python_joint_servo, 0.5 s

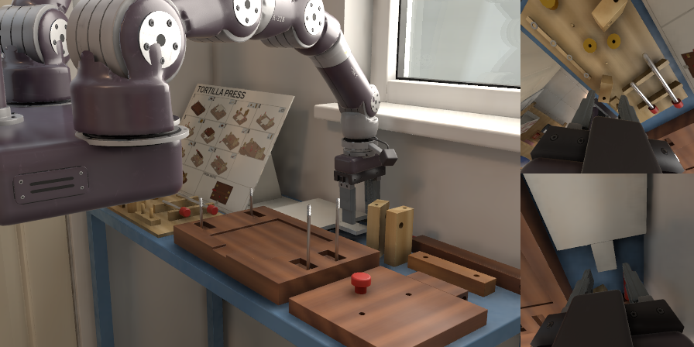R joints -16 75 7 48 -2 46 -74, 598 -39 55, 6 0 -100, 100 2 6, 55. L joints 38 32 30 108 1 10 -1, 315 387 92, 0 0 -100, 62 -79 0, 44. Torso joints 757. Base. Camera -213 -820 409, 57 79 -24, 81 -59 -1
right.servo_j([-0.278, 1.306, 0.130, 0.842, -0.028, 0.804, -1.295])
right.gripper.move(0.055)
left.servo_j([0.662, 0.561, 0.532, 1.877, 0.013, 0.174, -0.010])
left.gripper.move(0.044)
torso.move(0.757)
base.move(0.000, 0.000, 0.000)

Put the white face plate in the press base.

right.servo_j([-0.282, 1.342, 0.126, 0.816, -0.028, 0.798, -1.290])
left.servo_j([0.662, 0.560, 0.532, 1.878, 0.013, 0.174, -0.009])
